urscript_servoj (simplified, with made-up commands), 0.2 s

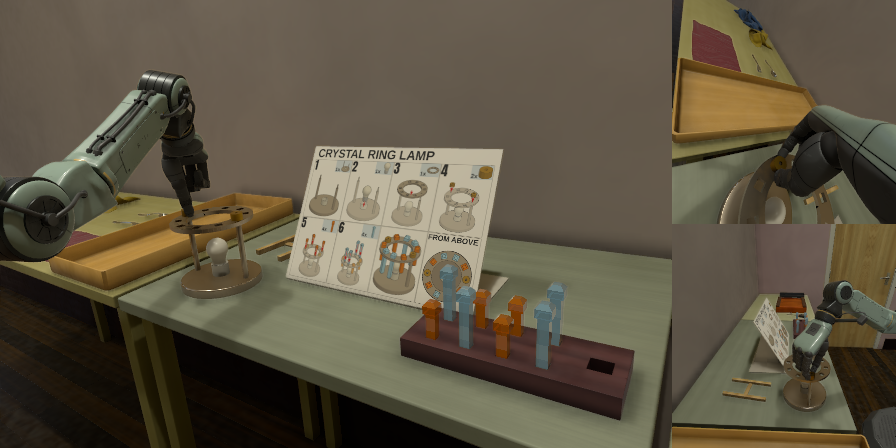R joints -33 41 77 16 -85 -23, 637 453 160, 0 0 -100, 50 87 0, 8, tips 14 37 148, 23 73 150, 8 54 84, -14 50 75. Torso joints 630. Base. Camera 297 -530 397, 56 77 -29, 79 -61 -9
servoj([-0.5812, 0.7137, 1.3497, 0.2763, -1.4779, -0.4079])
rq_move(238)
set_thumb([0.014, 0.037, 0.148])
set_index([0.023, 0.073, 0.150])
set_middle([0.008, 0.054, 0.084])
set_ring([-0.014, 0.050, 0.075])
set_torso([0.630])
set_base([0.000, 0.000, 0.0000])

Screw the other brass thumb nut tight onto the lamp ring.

servoj([-0.5828, 0.7128, 1.3521, 0.2737, -1.4798, -0.4038])
rq_move(232)
set_thumb([0.020, 0.034, 0.148])
set_index([0.021, 0.076, 0.150])
set_base([0.000, 0.000, -0.0005])
